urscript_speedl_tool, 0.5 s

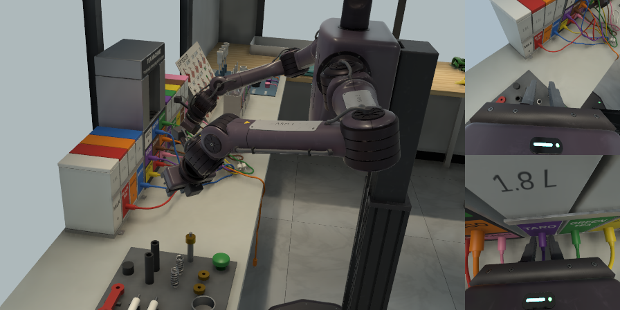R -184 795 1739, -56 82 9, 16 0 99, 24. L -105 605 1043, -35 74 57, 85 0 52, 24. Base. Camera 1620, 2 44 90, 100 -5 0

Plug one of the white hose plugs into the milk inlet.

speedl(in_tool([-0.003, -0.001, -0.030, 0.00, 0.00, 0.00]), a=5) # right
rq_move(199) # right
speedl(in_tool([0.000, 0.000, 0.000, 0.00, 0.00, 0.00]), a=5) # left
rq_move(199) # left
set_base([-0.001, 0.000, -0.001])
